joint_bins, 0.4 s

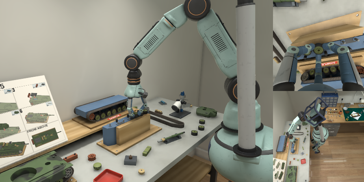R joints -20 19 111 -4 44 -15, 407 150 122, -2 -1 -100, 80 60 -2, 24, tips 0 -20 145, 18 10 145, -18 10 145. Torso joints 277. Base. Camera -151 973 530, 53 -80 -28, -83 -55 0

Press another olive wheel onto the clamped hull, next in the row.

128 133 129 128 122 128 44 128 130 125 126 126 124 131 126 123 128 128 128 128
